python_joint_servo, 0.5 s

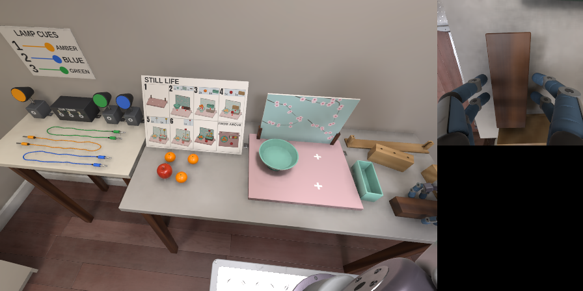R joints 53 59 93 0 27 -51, 547 -472 32, 0 0 -100, 100 -3 0, 76, tips 18 -46 147, 18 46 147, -18 46 147, -18 -46 147. Torso joints 556. Base. Camera 194 198 703, 64 7 -77, 10 -99 0
arm.servo_j([0.920, 1.034, 1.630, 0.002, 0.476, -0.891])
arm.gripper.move(0.076)
arm.move_thumb(0.018, -0.046, 0.147)
arm.move_index(0.018, 0.046, 0.147)
arm.move_middle(-0.018, 0.046, 0.147)
arm.move_ring(-0.018, -0.046, 0.147)
torso.move(0.556)
base.move(0.000, 0.000, 0.000)

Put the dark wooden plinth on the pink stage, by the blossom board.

arm.servo_j([0.920, 1.039, 1.629, 0.002, 0.470, -0.891])
arm.gripper.move(0.066)
arm.move_thumb(0.018, -0.041, 0.147)
arm.move_index(0.018, 0.041, 0.147)
arm.move_middle(-0.018, 0.041, 0.147)
arm.move_ring(-0.018, -0.041, 0.147)
